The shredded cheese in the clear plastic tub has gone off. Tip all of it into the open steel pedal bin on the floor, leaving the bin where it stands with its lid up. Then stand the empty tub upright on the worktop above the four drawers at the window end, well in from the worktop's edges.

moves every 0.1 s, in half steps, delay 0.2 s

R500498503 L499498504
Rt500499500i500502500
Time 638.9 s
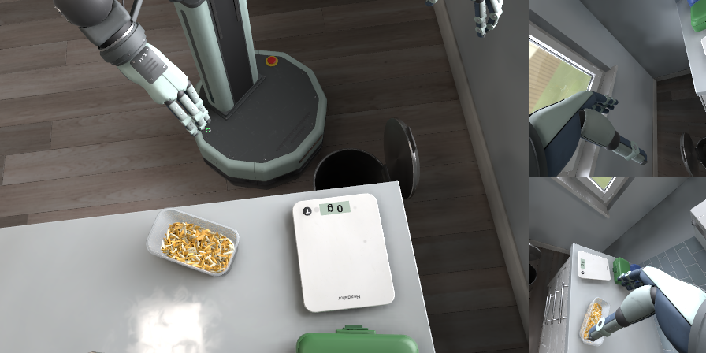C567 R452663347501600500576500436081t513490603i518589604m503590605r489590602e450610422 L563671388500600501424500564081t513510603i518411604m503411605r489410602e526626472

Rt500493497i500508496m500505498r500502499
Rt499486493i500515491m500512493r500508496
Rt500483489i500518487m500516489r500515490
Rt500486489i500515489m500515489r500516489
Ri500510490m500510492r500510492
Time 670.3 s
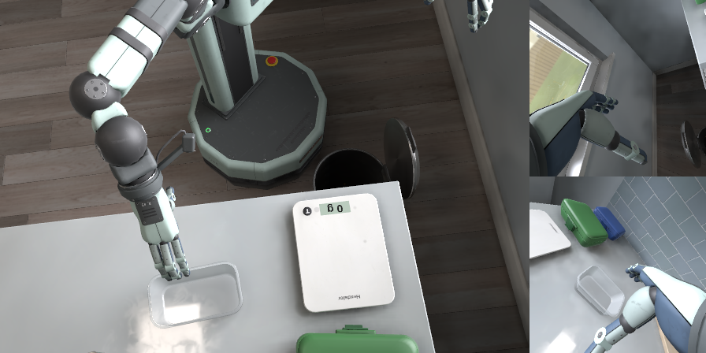C567 R444699307507600505520503402081t513469589i517610590m503611591r489611588e452651394 L569691404500600501423500564081t513510603i518411604m503411605r489410602e530647488

hold
R500500506
hold
hold
hold
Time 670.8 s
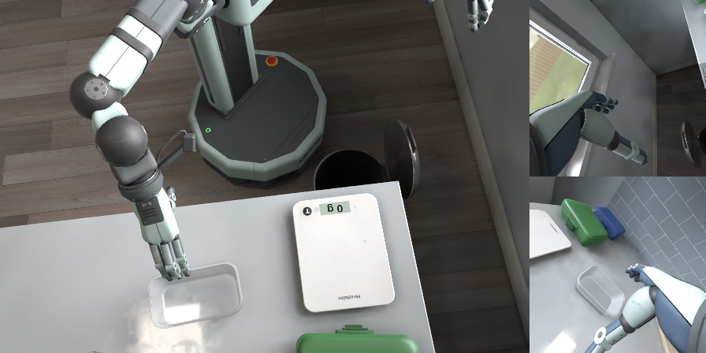C567 R445699307507600505520503402081t513469589i517610590m503611591r489611588e452651394 L569691405500600501423500564081t513510603i518411604m503411605r489410602e530647488

hold
hold
hold
hold
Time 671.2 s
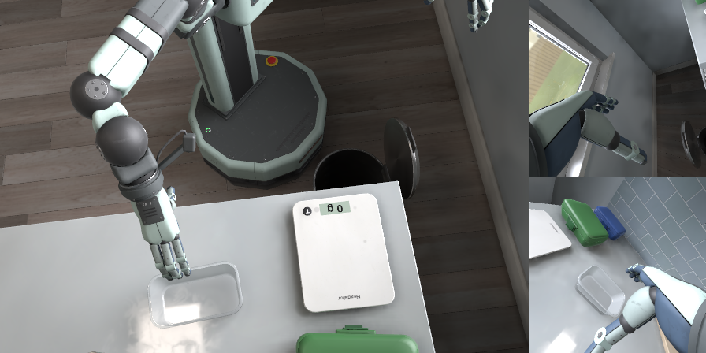C567 R445699308507600505520503402081t513469589i517610590m503611591r489611588e452651394 L569691405500600501423500564081t513510603i518411604m503411605r489410602e530647488

hold
hold
hold
hold
hold
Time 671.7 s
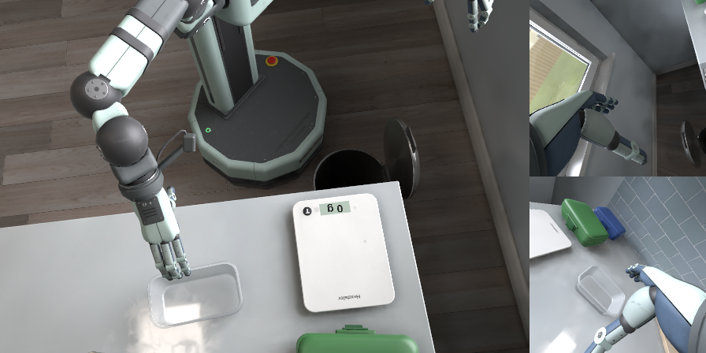C567 R445699308507600505520503402081t513469589i517610590m503611591r489611588e452651394 L569691405500600501423500564081t513510603i518411604m503411605r489410602e530647488

done
